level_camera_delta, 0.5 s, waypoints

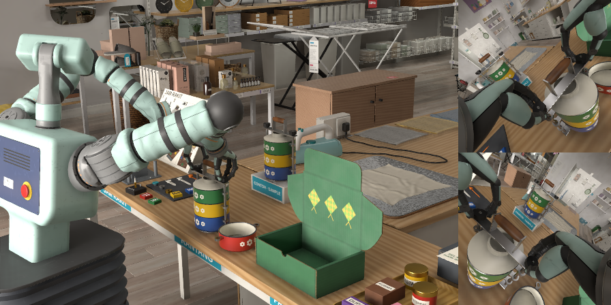R -40 626 1817, -15 98 15, 72 0 69, 16, tips 9 26 103, 18 53 105, 4 56 106. L -124 628 1932, 8 98 -20, -93 0 -36, 17, tips 14 -25 104, 17 -56 105, 4 -53 104. Base. Camera 812, -1 29 96, 100 4 0

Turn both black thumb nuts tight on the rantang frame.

R503501497500515500485t509520493i499489496m500488495 L499500501500500500484t500476490i499519492m500508497 B500500500
